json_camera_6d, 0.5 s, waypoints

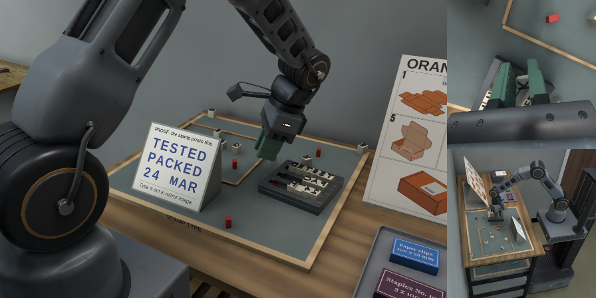R 86 1 800, -31 81 49, -5 -53 85, 19. Base. Camera 469, 0 -88 -47
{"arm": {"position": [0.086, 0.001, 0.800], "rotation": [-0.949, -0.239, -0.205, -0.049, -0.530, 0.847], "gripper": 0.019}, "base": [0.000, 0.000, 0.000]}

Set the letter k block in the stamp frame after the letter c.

{"arm": {"position": [0.141, 0.011, 0.781], "rotation": [-0.727, -0.667, 0.165, 0.544, -0.411, 0.731], "gripper": 0.013}, "base": [0.000, 0.000, 0.000]}
